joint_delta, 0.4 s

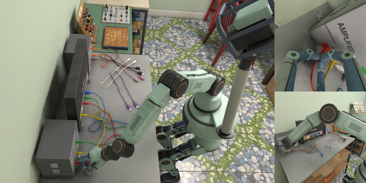R joints -40 48 74 99 -37 -15, 622 385 29, 75 -5 -66, 27 -89 38, 1, tips 0 -7 133, 5 4 130, -8 7 133. Torso joints 171. Base. Camera 481 931 1123, -9 -68 -73, -100 4 9

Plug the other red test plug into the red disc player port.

R508520471474499512501t500515489i488492489m517488484 B500500500
